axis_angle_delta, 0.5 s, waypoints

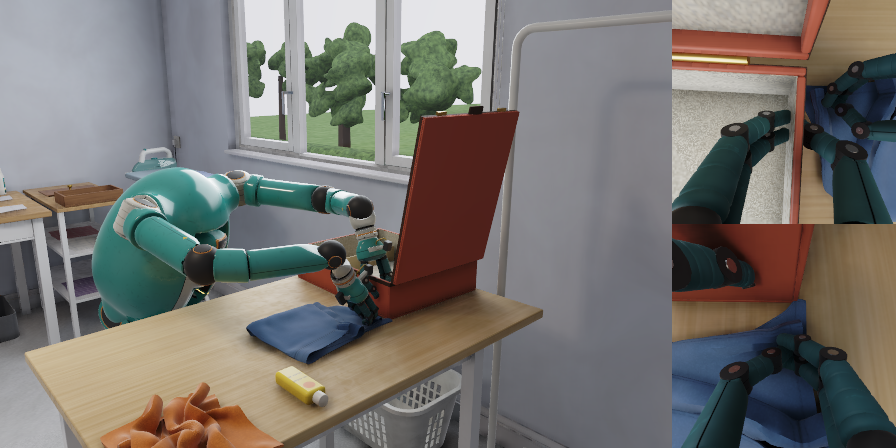R 689 -74 19, 22 46 -86, 91 -42 1, 0, tips 0 2 142, 12 0 145, -12 -1 142. L 695 9 67, 32 -17 -93, -48 -88 0, 0, tips 0 18 146, 12 1 144, -12 1 144. Base. Camera 1175 -1348 624, -40 88 -25, 91 41 -1

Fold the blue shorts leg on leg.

right position: -0.4 -0.2 -1.8; rotation: -0.51 0.86 0.05 1.4; thumb: 0.0 2.0 -1.4; index: 0.0 -1.8 -1.1; middle: 0.0 -1.3 -0.6
left position: 1.0 1.8 0.1; rotation: 0.55 -0.28 0.79 1.2; thumb: 0.0 -3.0 -1.5; index: 0.0 1.3 -0.8; middle: 0.0 1.5 -0.9
base: 0.0 0.0 0.0
